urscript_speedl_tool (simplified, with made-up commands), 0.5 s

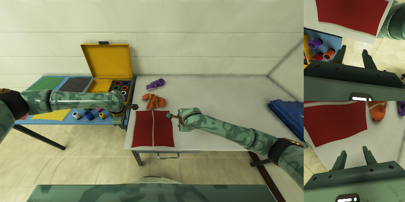R 164 529 310, 0 88 48, 0 -48 88, 50. L -164 530 296, 0 100 4, 1 4 -100, 50. Base. Head 0 49. Camera 1474, 0 75 66, 100 0 0

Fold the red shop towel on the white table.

right: speedl(in_tool([0.062, -0.002, 0.085, 0.58, -0.01, 0.00]), a=5)
right: rq_move(138)
left: speedl(in_tool([0.062, -0.054, 0.076, -0.08, -0.01, 0.01]), a=5)
left: rq_move(139)
set_base([0.000, 0.000, 0.000])
set_head([0.00, 0.00])
